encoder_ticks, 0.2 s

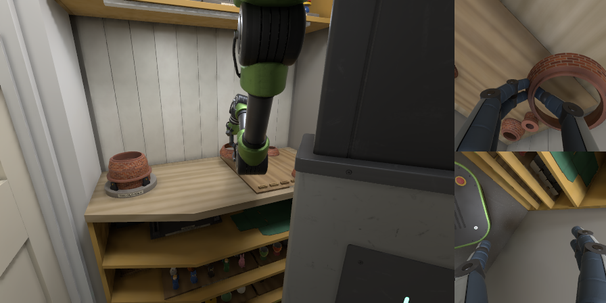R joints -25 -26 122 11 -105 27, 310 -108 738, 45 8 -89, 89 -4 45, 126, tips 0 -75 146, 12 74 147, -12 74 147. L joints 24 21 101 -20 -100 -129, 551 439 909, 9 -22 -97, 17 96 -20, 2, tips 0 10 145, 12 -9 146, -12 -10 146. Torso joints 585. Base. Camera -397 110 1239, 87 37 -32, 39 -92 0
1759,1749,3432,2171,854,2350,126,0,-75,146,12,74,147,-12,74,147,2326,2288,3200,1822,913,583,2,0,10,145,12,-9,146,-12,-10,146,585,0,0,2048

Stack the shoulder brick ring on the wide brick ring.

1760,1750,3431,2171,853,2349,126,0,-75,146,12,74,147,-12,74,147,2408,2259,3286,1841,888,527,0,0,-14,131,12,10,137,-12,9,138,585,0,0,2048
